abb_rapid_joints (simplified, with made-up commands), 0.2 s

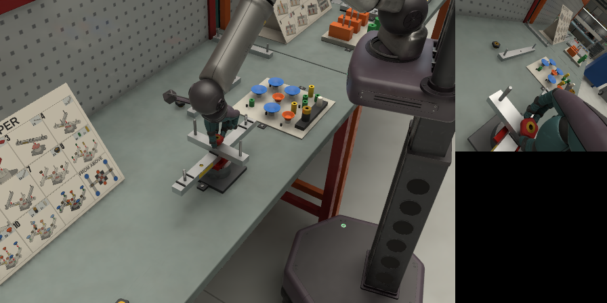R joints -32 63 26 79 132 -80 -17, 445 288 126, 1 1 -100, 5 -100 -1, 26, tips 15 25 124, 24 65 125, 5 67 125, -10 43 56, -22 41 51. Torso joints 864. Base. Camera 81 1179 909, 27 -71 -65, -94 -35 0
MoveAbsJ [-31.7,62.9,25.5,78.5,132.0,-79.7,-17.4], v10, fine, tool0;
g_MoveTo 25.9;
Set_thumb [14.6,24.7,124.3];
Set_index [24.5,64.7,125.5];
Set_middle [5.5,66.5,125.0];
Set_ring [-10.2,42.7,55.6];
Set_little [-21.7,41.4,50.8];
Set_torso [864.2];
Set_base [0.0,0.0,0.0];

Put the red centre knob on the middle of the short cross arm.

MoveAbsJ [-30.1,66.3,26.0,70.7,142.0,-85.9,-7.7], v200, fine, tool0;
g_MoveTo 12.5;
Set_thumb [14.6,25.2,124.3];
Set_index [24.5,64.2,125.5];
Set_middle [5.5,66.0,125.0];
Set_ring [-10.4,43.0,55.2];
Set_little [-21.1,40.9,51.3];
Set_base [0.0,0.1,0.0];
